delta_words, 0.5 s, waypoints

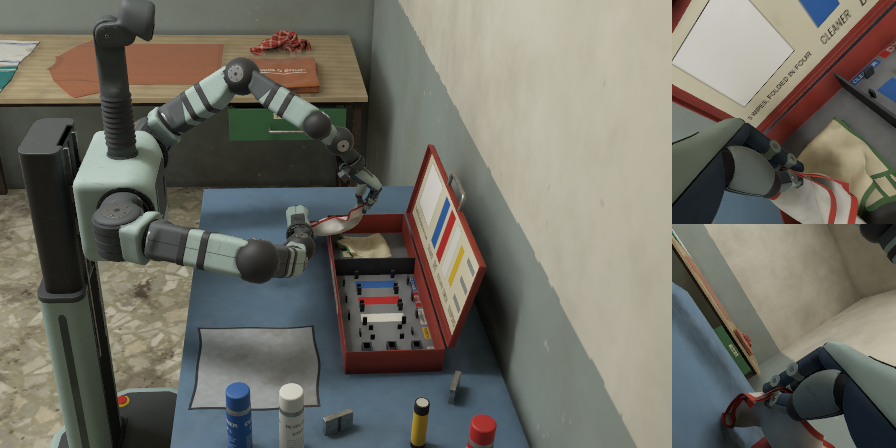R -72 1051 1733, 6 69 72, -15 -71 69, 0, tips 12 33 105, 21 39 105, 3 42 106, -11 39 103. L 100 1004 1741, -15 99 -4, -97 -16 -21, 0, tips 9 -31 105, 19 -37 104, 3 -41 107, -11 -38 102. Base. Camera 1132, 1 52 86, 100 -3 0

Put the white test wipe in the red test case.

R down 8 near 10 tipnear 1t503520492i495492495m501493496r500500500 L down 4 tipaway 0t504484495i498506498m501507497r500500500 B500500500
